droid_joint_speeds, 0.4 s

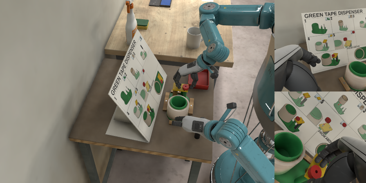R joints 85 30 -88 122 43 -101 101, 460 -96 106, 0 0 -100, 97 -24 0, 37, tips 15 21 125, 24 73 126, 6 73 125. L joints 35 37 -11 119 68 -81 40, 475 163 177, -12 -61 -78, -98 20 0, 96, tips 15 12 123, 21 -104 125, 4 -106 125. Torso joints 312. Base. Camera 653 776 989, 2 -69 -72, -100 0 -3

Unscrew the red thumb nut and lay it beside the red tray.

[0.00, 0.00, 0.00, 0.00, 0.00, 0.00, 0.00, 0.73, 0.000, 0.016, 0.000, 0.000, -0.014, -0.001, 0.000, -0.013, 0.000, 0.00, 0.00, 0.00, 0.00, 0.00, 0.00, 0.00, 0.00, 0.000, 0.000, 0.000, 0.000, 0.000, 0.000, 0.000, 0.000, 0.000, 0.000, 0.000, 0.000, 0.000]
